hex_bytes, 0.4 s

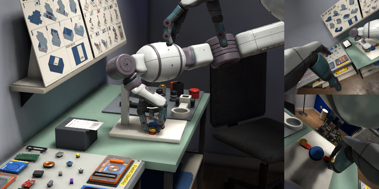R 45 619 1599, -2 100 1, 99 2 -15, 9, tips 22 38 153, 23 78 155, 9 55 79. L 151 236 1269, 0 100 0, 98 0 -22, 119, tips 22 14 152, 30 -130 154, 6 -130 154. Base. Camera 662, 0 30 96, 100 -1 0

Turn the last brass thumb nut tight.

7FA7FB8017FA813A0DFFF800800800800800800800800800800800800800800800000800800800800800800800800800800800800
